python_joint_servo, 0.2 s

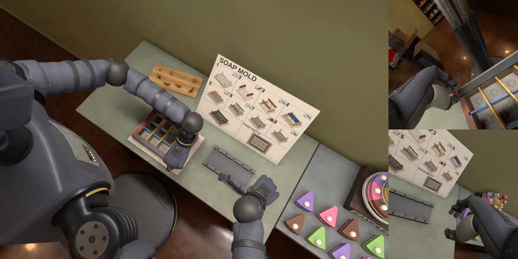R joints 99 87 -124 124 -138 44 -121, 440 -372 198, -1 0 -100, 100 -1 -1, 36, tips 15 21 125, 24 72 126, 6 72 126, -10 40 66, -21 39 59. L joints 55 2 -87 79 92 -85 -92, 316 -93 94, 0 -1 -100, 97 23 0, 8, tips 14 -33 124, 25 -55 126, 6 -58 125, -10 -42 56, -22 -42 51. Torso joints 878. Base. Camera 200 -334 1054, 25 28 -93, 75 -66 1
right.servo_j([1.722, 1.524, -2.172, 2.167, -2.409, 0.769, -2.111])
right.gripper.move(0.036)
right.move_thumb(0.015, 0.021, 0.125)
right.move_index(0.024, 0.072, 0.126)
right.move_middle(0.006, 0.072, 0.126)
right.move_ring(-0.010, 0.040, 0.066)
right.move_little(-0.021, 0.039, 0.059)
left.servo_j([0.955, 0.031, -1.520, 1.380, 1.606, -1.486, -1.612])
left.gripper.move(0.008)
left.move_thumb(0.014, -0.033, 0.124)
left.move_index(0.025, -0.055, 0.126)
left.move_middle(0.006, -0.058, 0.125)
left.move_ring(-0.010, -0.042, 0.056)
left.move_little(-0.022, -0.042, 0.051)
torso.move(0.878)
base.move(0.000, 0.000, 0.000)

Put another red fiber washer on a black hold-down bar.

left.gripper.move(0.000)
left.move_thumb(0.016, -0.046, 0.121)
left.move_index(0.022, -0.047, 0.123)
left.move_middle(0.006, -0.053, 0.123)
left.move_ring(-0.011, -0.043, 0.056)
left.move_little(-0.021, -0.041, 0.051)
